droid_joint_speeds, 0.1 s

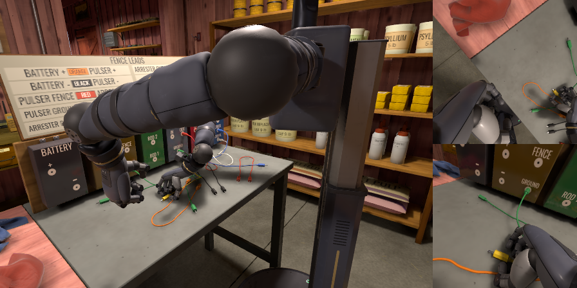R joints 72 -1 -126 87 -159 65 -27, 488 103 -3, 14 40 -91, 95 -32 0, 16, tips 17 25 106, 17 69 108, 6 43 74, -10 41 66, -22 39 60. L joints 93 84 -108 101 -67 71 -103, 406 354 194, -27 -83 -48, -28 -41 87, 17, tips 17 -25 107, 17 -69 108, 7 -44 75, -10 -41 66, -21 -39 59. Torso joints 782. Base. Camera 89 818 471, 26 -91 -31, -96 -27 -2

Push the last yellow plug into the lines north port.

[0.00, 0.00, 0.00, 0.00, 0.00, 0.00, 0.00, 0.90, 0.000, 0.000, 0.000, 0.000, 0.000, 0.000, 0.000, 0.000, 0.000, 0.000, 0.000, 0.000, 0.000, 0.000, 0.000, 0.00, 0.00, 0.00, 0.00, 0.00, 0.00, 0.00, 0.83, 0.000, 0.000, 0.000, 0.000, 0.000, 0.000, 0.000, 0.000, 0.000, 0.000, 0.000, 0.000, 0.000, 0.000, 0.000, 0.000, 0.000, 0.000, 0.00]
